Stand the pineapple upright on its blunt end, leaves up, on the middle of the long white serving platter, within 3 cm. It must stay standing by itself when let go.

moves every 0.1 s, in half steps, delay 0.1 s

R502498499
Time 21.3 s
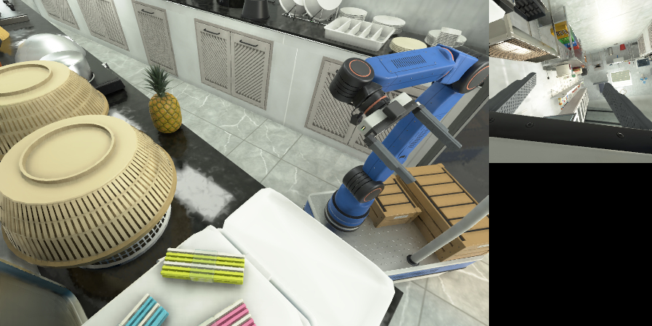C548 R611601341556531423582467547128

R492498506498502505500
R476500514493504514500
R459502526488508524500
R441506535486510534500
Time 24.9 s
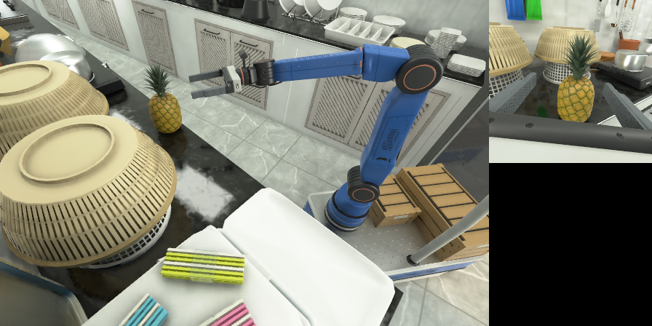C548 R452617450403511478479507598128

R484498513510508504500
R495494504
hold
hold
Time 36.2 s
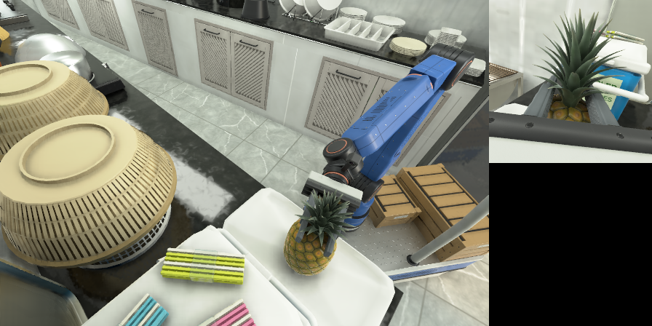C548 R538622301454504411411495546051

R504496498500500500540
R502500499502500499540
R502500499502500499536
hold
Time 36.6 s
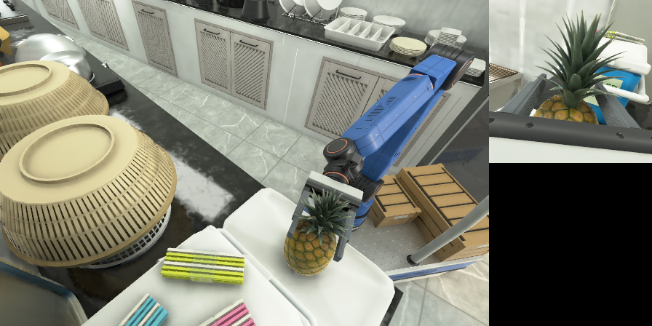C548 R538622301454504411411496546091

hold
hold
hold
R505498507
R512498519
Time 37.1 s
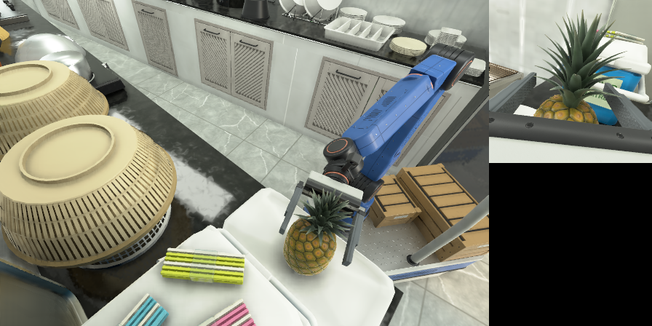C548 R538622301454504411411496546127

R521496535
R527494549
R534492562
R541492572
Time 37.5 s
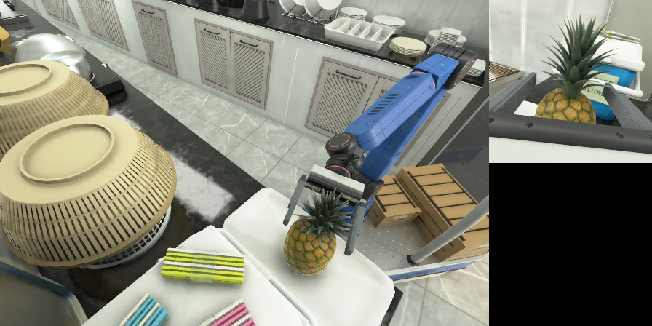C548 R541622308454504411411495546127

R543494577
R542494575
R537494569
R534494560
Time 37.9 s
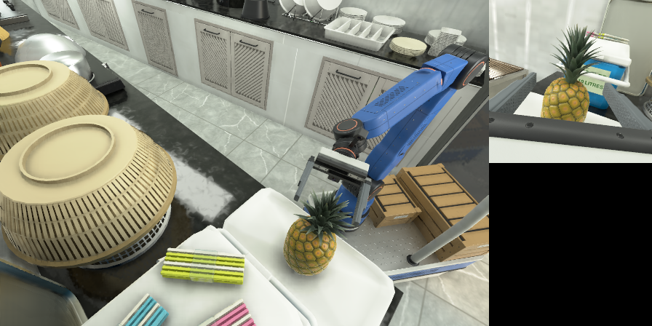C548 R551621326454504411411496546127

R529496549
R524496538
R516496522
R506496508
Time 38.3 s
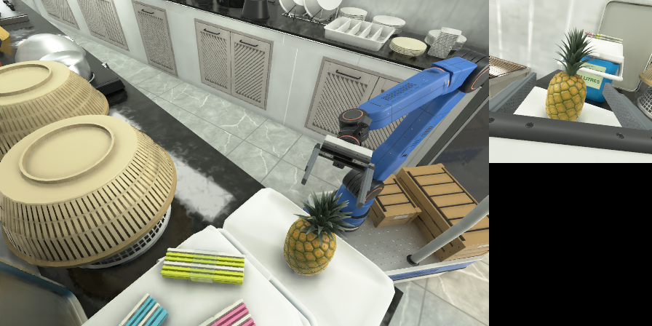C548 R556620335454504411411496546127

hold
hold
hold
hold
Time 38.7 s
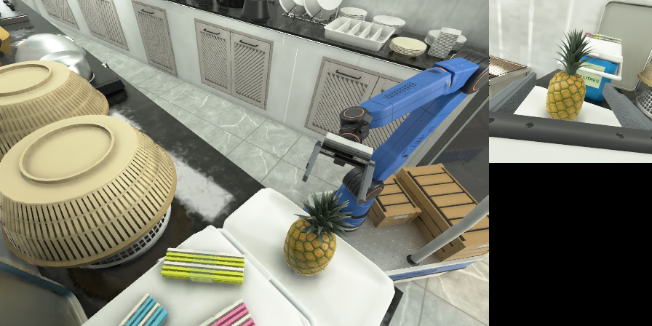C548 R556620336454504411411496546127

hold
hold
hold
hold
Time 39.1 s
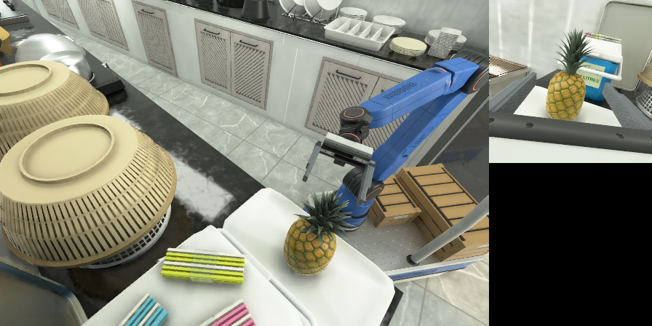C548 R556620336454504411411496546127

hold
hold
hold
hold
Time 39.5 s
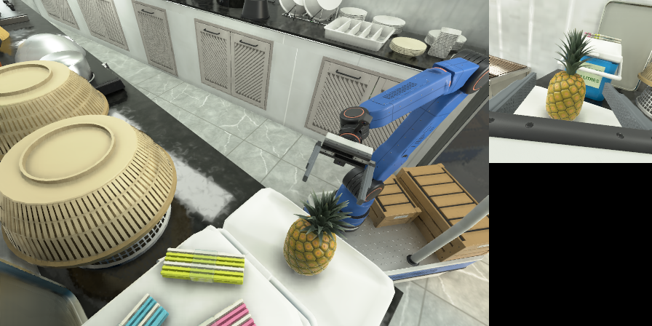C548 R556620336454504411411496546127

done
